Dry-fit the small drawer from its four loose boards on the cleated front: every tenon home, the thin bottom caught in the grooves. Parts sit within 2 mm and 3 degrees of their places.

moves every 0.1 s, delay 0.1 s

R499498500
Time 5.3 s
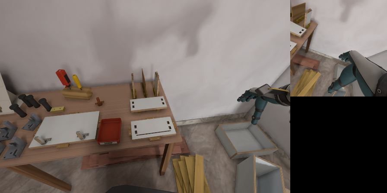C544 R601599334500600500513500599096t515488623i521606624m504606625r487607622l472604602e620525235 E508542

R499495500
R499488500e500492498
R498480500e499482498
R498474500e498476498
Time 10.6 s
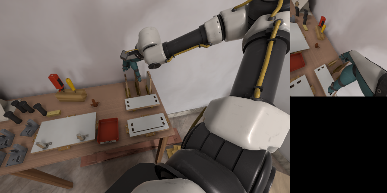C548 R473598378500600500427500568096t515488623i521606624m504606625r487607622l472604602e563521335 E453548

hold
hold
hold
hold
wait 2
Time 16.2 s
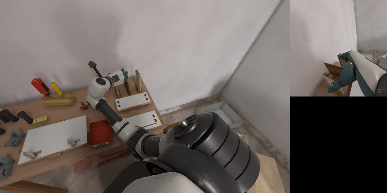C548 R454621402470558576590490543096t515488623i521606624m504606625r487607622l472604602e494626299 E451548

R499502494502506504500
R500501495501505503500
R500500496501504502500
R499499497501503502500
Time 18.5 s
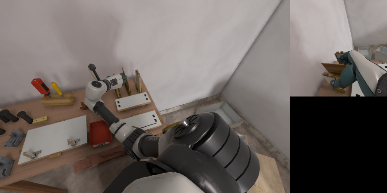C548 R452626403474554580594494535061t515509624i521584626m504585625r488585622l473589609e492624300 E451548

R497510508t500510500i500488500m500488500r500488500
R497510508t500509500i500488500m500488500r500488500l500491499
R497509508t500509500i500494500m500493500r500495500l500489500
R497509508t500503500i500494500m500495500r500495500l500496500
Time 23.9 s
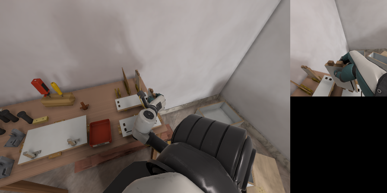C548 R512631365472554580592492538007t516535624i521559626m504557625r487555622l473554610e562628268 E451548

R506517495
R500517498
R498512500
R498507500
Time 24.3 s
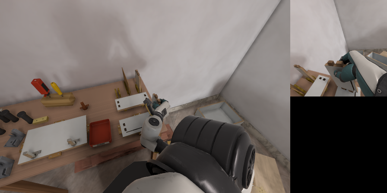C548 R515638363473554580592491538007t516535624i521559626m504557625r487555622l473554610e564627265 E451548

R499503500
Rt498513496i500492497
hold
hold
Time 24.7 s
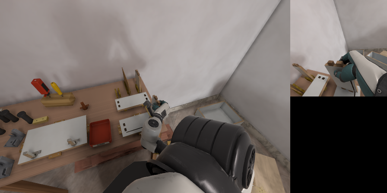C548 R515640363473554580592491538007t515535624i521558626m504557625r487555622l473554610e565627265 E451548

hold
hold
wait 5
R497499500
R497499501
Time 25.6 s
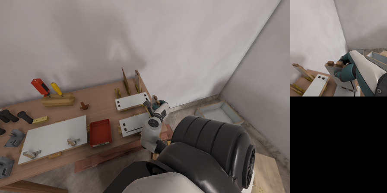C548 R515640363473554580592491538007t515535624i521558625m504557625r487555622l473554610e564627265 E451548

hold
hold
hold
R498500500501500499500
R498501500
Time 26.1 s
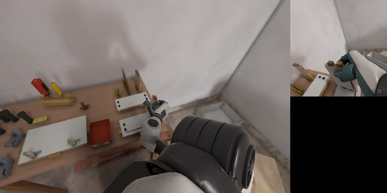C548 R515640363473554580592491537007t515535624i521558625m504557625r487555622l473554610e564627265 E451548

R498503500501500499500
R497503500502500498500
R497503500
R498503500
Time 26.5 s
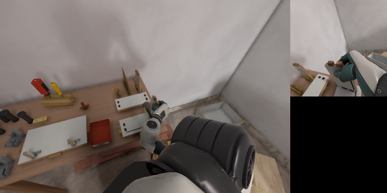C548 R515642363474553581592488537007t515535624i521558625m504557625r487555622l473554610e563628264 E451548

R499504500
R499504500
R499503500
R499503500
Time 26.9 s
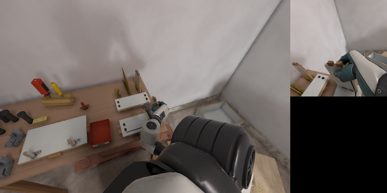C548 R515643363474552581592488537007t515535624i521558626m504557625r487555622l473554610e563628264 E451548

hold
hold
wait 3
R499502500t500524491i499487495m501495498r501496498
R499504500t502537481i499479490m501491496r501494497l500499499
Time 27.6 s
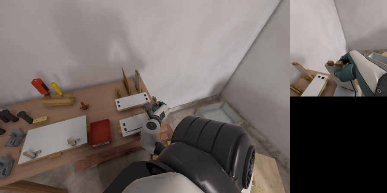C548 R515644364474552581592488537007t516536624i521558626m504557625r487555622l473554610e563628264 E451548

R499507499t504541477i499476488m501489495
R499510499i501475488l500498499
R499513499t503540477l500499500
R499515500
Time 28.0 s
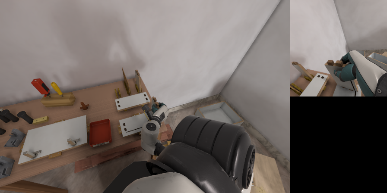C548 R515645364474552582592488537005t517537624i519558625m505557625r487554621l473553609e562628264 E451548

R499516500l500499500
R499514500
R500513500t504540476i500476489m500488494r501495498
R500513501
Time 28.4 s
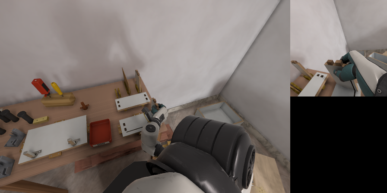C548 R514648364474551582592487537005t519538624i520558625m505557625r487555621l473553609e562628263 E451548

hold
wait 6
R499509501
R499508501
R499505501499501500500
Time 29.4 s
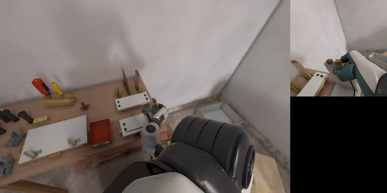C548 R515648364474551582592487538004t521539623i521559626m506557625r488555621l473553609e562628263 E451548

R499502500500500500500t500531485i499481492m499490496r501496498
R499501500t500511496i500493498m500497499r500499500l500499500
R499500499t500499500i499501500m501501500r500501500l500501500
Rt500497500i499503500m501503500r500503500l500502500
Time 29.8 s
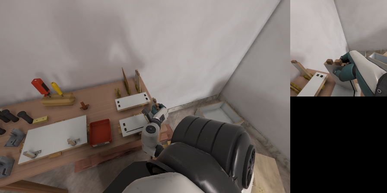C548 R515648363474551582592486538006t522537624i522559626m505558626r488555622l473553609e562628262 E451548

Rt500496500i499505500m500505500r500505500l500504500
R498499500t496488500i500511499m499512499r500513500l500516500
Rt495489500i500508499m499509499r500510500
Rt495493501i500504500m499505500r500508500l500510500
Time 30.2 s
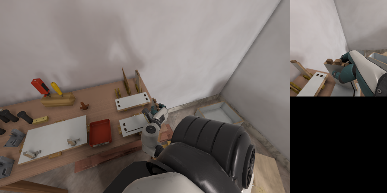C548 R515648363474551582592487538027t519527624i521569625m505568625r488567622l473567609e562628261 E451548

Rr500503500l500505500
Rt498500500i500499500
hold
R499498500
R499494500
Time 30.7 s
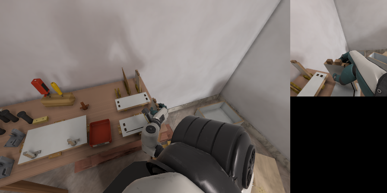C548 R515648363474551582592487538029t515525624i521569625m505569625r488570622l473572609e562628261 E451548

R499488499
R498477499
R498468500
R497462503
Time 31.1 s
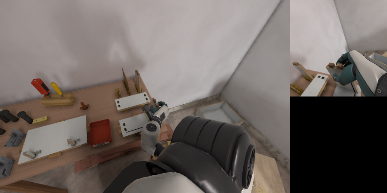C548 R515642362474551582592487538029t515525624i521569625m505569625r488570622l473572609e563628262 E451548

R496463507499500499500
R492471517496501499500
R487481528493501498500
R482491539489500497500
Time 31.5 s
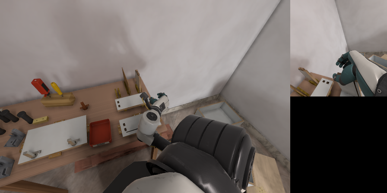C548 R512628369475556579592488538029t515525624i521569625m505569625r488570622l473572609e560629276 E451548

R479496547487500496500r500498500l500498500
R477498552486501496500t500507499i500497500m500498500
R477498553486501496500t500502500i500498500
R477498553485501496500t501509498i499495499m500497499
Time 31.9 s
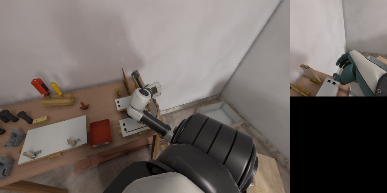C548 R505628387478570568591490539025t515528624i521568625m505568625r488568622l473570609e550630294 E451548

R477498552485501496500t500499500i500499500m499499500
R477498552486500496500t500497501i500501500
R478498552486500496500
R480499547488501497500
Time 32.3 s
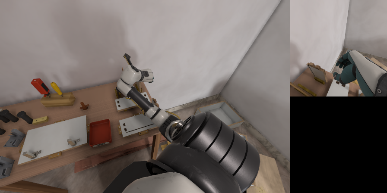C548 R496629409483584551591494541024t515528624i521566625m504567625r488568622l473570609e529624315 E451548

R483499540490501497500
R487499527493500498500
R492498516496500499500
R497498506498500499500
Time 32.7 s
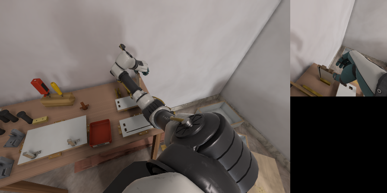C548 R489629424486591538591497540025t515526624i521567625m504567625r488568622l473570609e511613327 E451548

hold
hold
hold
R500499499
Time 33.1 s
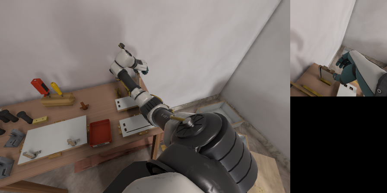C548 R489629425487592537591496540025t515526624i521567625m504567625r488568622l473570609e508610329 E451548

hold
hold
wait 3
R501497497
hold
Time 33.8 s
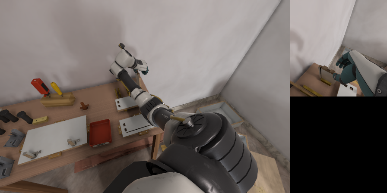C548 R489629425487592537591496540025t515526624i521567625m504567625r488568622l473570609e508611328 E451548

hold
hold
R500502500t500503500m500499500r500499500l500498500
R499507503t500507499i500498500m501498500
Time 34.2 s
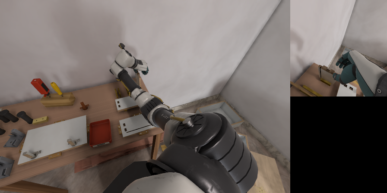C548 R489630425487592537591496540025t515527625i521567625m504567625r488567622l473569609e508611328 E451548

R497516507t500503499i500499500m500499500r500499500
R495524510t500498500
R495528512
R495527511t500502500i500496500m500495500r500495500l499495500
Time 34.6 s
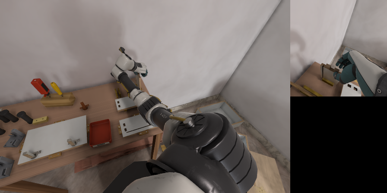C548 R487640430487592537591496540022t515529624i521566625m504565625r488567622l473568609e505609329 E451548

R497519508t500504500
R498511504i500496500m500495500r500495500l500494500
R499503501t500503500i500496500m500495500r500495500l500494500
Rt500503500i500496500m500495500r500495500l500494500
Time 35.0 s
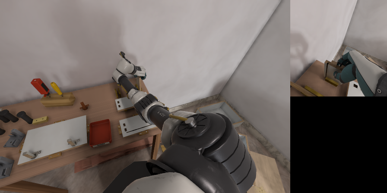C548 R487646432487592537591496540012t515533624i521561625m504559625r488560622l472561609e502607330 E451548

Rt500503500i500496500m500495500r500495500l500494500
Rt500499500i500496500m500499499r500495500l500494500
Rt500501500i500499500m500499499r500495500l500497500
Rt500507498i500499499m500498499
